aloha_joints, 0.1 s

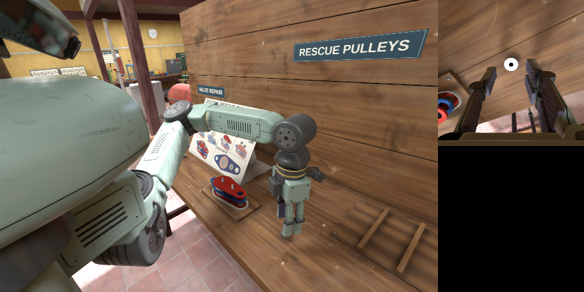R joints -31 109 74 127 66 92 -55, 513 -213 63, 1 1 -100, -69 -73 -1, 46. Torso joints 605. Base. Camera 124 -324 467, 71 57 -42, 59 -80 -8
[-0.543, 1.895, 1.290, 2.213, 1.152, 1.598, -0.962, 0.38, 0.605, 0.000, 0.000, 0.000]

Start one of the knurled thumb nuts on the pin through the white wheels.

[-0.543, 1.886, 1.308, 2.222, 1.169, 1.585, -0.964, 0.38, 0.605, 0.000, 0.000, 0.000]
